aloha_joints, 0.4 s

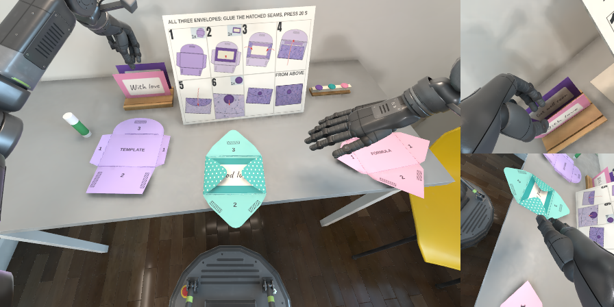R joints 98 78 -82 117 110 -76 -42, 389 -294 121, -3 -17 -98, 17 97 -18, 30, tips 56 103 75, 27 144 97, 4 153 102, -18 145 97, -40 123 85. L joints 91 36 -61 63 60 -77 23, 698 296 151, -7 -1 -100, -100 -2 7, 20, tips 15 -29 125, 24 -64 126, 6 -64 125, -10 -41 66, -21 -39 60. Torso joints 186. Base. Head 0 49. Camera 148 -1 494, 53 0 -85, 0 -100 0
[1.584, 0.631, -1.066, 1.096, 1.042, -1.344, 0.403, 0.21, 0.015, -0.029, 0.125, 0.024, -0.064, 0.126, 0.006, -0.064, 0.125, -0.010, -0.041, 0.066, -0.021, -0.039, 0.060, 1.705, 1.354, -1.427, 2.039, 1.928, -1.327, -0.729, 0.31, 0.056, 0.103, 0.075, 0.027, 0.144, 0.097, 0.004, 0.153, 0.102, -0.018, 0.145, 0.097, -0.040, 0.123, 0.085, 0.186, 0.000, 0.000, 0.000, -0.001, 0.851]

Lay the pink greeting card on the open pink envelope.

[1.568, 0.634, -1.067, 1.103, 1.030, -1.321, 0.409, 0.21, 0.015, -0.029, 0.125, 0.024, -0.064, 0.126, 0.006, -0.064, 0.125, -0.010, -0.041, 0.066, -0.021, -0.039, 0.060, 1.705, 1.354, -1.427, 2.039, 1.928, -1.327, -0.729, 0.31, 0.056, 0.104, 0.075, 0.027, 0.144, 0.097, 0.004, 0.153, 0.102, -0.018, 0.145, 0.097, -0.040, 0.123, 0.085, 0.186, 0.000, 0.000, 0.000, -0.001, 0.850]
